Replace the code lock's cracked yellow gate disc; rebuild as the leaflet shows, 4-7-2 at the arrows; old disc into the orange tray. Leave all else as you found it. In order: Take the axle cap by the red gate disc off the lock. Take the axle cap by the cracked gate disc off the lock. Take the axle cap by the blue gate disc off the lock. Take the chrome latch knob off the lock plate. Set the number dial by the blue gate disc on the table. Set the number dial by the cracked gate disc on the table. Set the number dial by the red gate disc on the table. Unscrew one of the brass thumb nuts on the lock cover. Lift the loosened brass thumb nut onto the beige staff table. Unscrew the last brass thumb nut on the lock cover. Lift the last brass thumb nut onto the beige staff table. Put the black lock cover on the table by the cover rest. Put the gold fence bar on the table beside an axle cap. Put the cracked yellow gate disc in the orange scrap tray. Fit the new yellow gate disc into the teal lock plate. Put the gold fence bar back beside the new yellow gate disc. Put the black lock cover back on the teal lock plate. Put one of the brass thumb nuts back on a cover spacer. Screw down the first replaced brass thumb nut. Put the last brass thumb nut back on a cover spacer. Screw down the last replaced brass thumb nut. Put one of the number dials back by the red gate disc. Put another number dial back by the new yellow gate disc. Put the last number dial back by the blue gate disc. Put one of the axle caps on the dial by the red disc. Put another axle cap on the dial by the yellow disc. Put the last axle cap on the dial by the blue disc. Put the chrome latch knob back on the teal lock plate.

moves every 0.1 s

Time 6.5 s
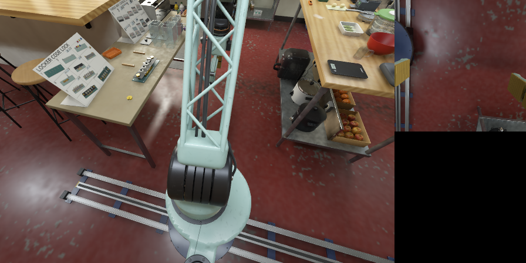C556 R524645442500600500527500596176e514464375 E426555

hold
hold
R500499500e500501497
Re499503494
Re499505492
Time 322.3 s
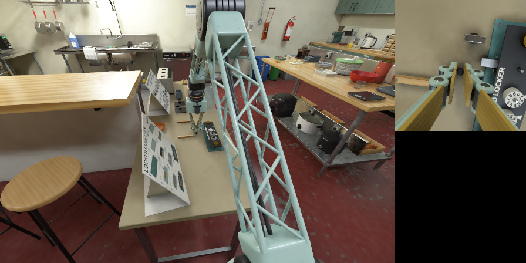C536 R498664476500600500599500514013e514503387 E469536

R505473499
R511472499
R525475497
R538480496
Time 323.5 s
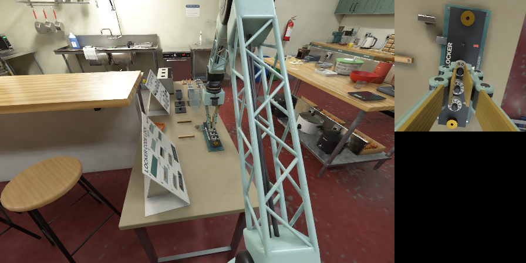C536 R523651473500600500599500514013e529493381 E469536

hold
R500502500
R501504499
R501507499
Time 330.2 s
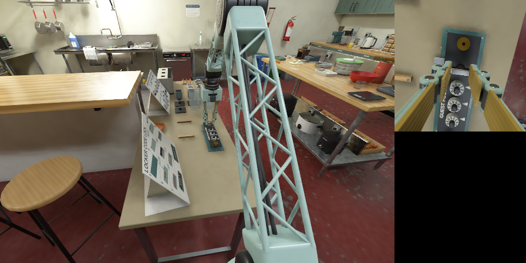C536 R521651485500600500599500514035e528500388 E469536

R500507500
R500509500
R500511500
R500512500
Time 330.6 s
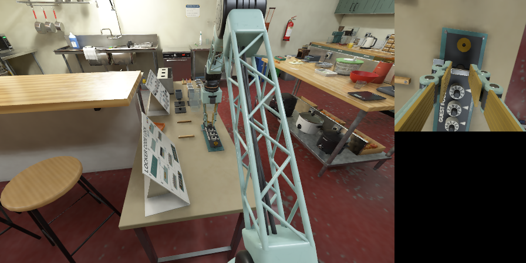C536 R521655485500600500599500514035e528502389 E469536

R500509500
R500510501
R500511501
hold
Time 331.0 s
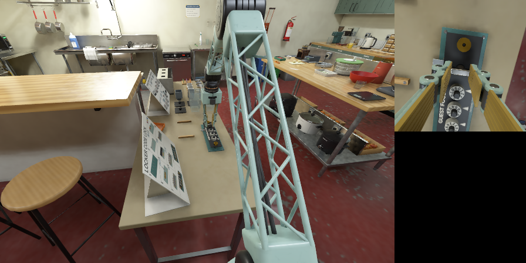C536 R521655485500600500599500514035e528503390 E469536

hold
hold
R500504500
R500499500
R500498500
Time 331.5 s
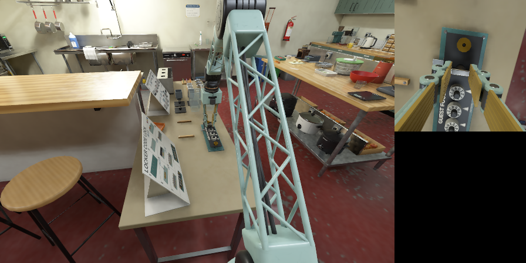C536 R521655485500600500599500514035e528502389 E469536

hold
hold
R500498500500500500513
hold
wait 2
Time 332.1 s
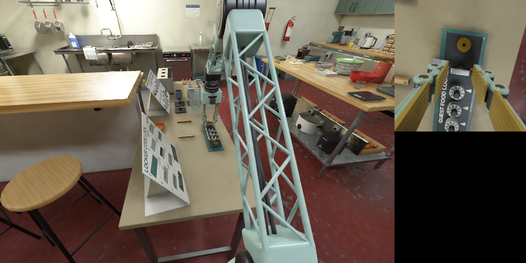C536 R521654485500600500599500514048e528502389 E469536

hold
hold
R500489500500500500540
R500476499500500500540
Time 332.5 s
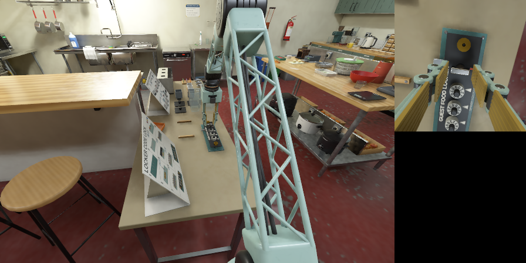C536 R521651485500600500599500514048e528501388 E469536

R501463491500500500540
R503459483500500500540
R505460470500500500540
R506467460499500500540
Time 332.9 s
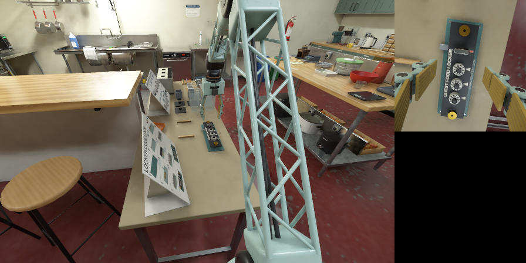C536 R523635475500600502599500514100e529489377 E469536

R506474455498500500540
R506479457498500500540
R505486464498500500540
R503491474498500500540
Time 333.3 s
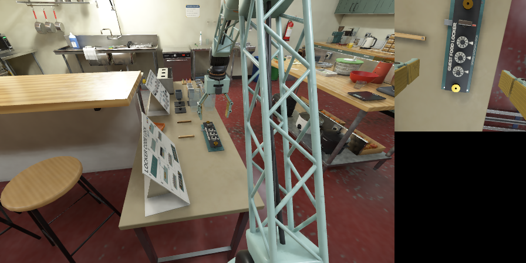C536 R525626459500600503599500514157e531475361 E469536

R501497486
hold
hold
R500501500
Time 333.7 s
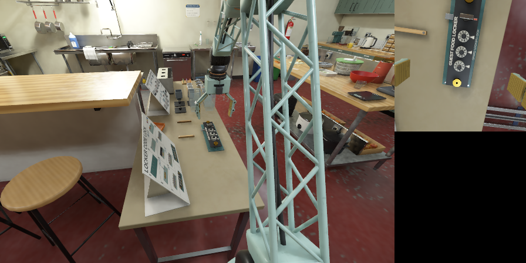C536 R525626456500600501599500514176e531474359 E469536

hold
hold
hold
hold
